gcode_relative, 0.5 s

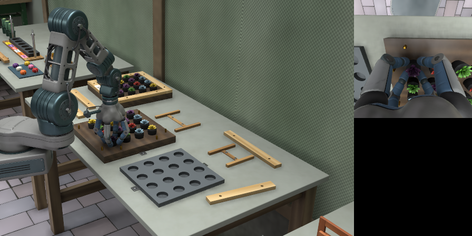R 406 62 46, 0 0 -100, 50 87 0, 32, tips 0 -25 158, 27 0 158, 0 26 158, -25 0 157. Base. Camera 87 -1547 894, 31 85 -42, 94 -34 1

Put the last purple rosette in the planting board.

G91 G1 X0.5 Y0.8 Z0.1 A0.0 B0.0 C0.0 S52.3
M100 (thumb) 0.0 -21.2 3.2
M100 (index) 22.2 0.0 4.2
M100 (middle) 0.0 24.5 3.9
M100 (ring) -20.3 0.0 3.4
